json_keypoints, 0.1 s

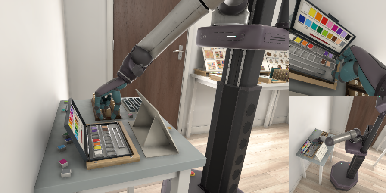R 565 -52 55, 1 1 -100, 93 -36 1, 13, tips 15 27 124, 15 66 126, 6 43 74, -10 40 65, -22 39 59. Base. Camera 774 505 300, -52 -81 -28, -85 53 5
{"arm": {"points": [563.3, -54.0, 174.7, 549.4, -46.4, 54.6, 580.3, -58.3, 54.8], "thumb": [15.1, 26.7, 124.4], "index": [15.2, 66.1, 125.6], "middle": [6.3, 43.5, 73.8], "ring": [-10.0, 40.4, 65.5], "little": [-21.8, 39.0, 59.1]}, "base": [0.0, 0.0, 0.000]}

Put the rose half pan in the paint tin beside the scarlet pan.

{"arm": {"points": [523.3, -96.3, 187.8, 517.4, -78.8, 68.1, 542.8, -99.4, 68.3], "thumb": [15.2, 26.5, 124.3], "index": [14.8, 65.6, 125.6], "middle": [6.3, 43.5, 73.9], "ring": [-10.0, 40.5, 65.6], "little": [-21.5, 39.0, 59.2]}, "base": [0.0, 0.1, 0.000]}
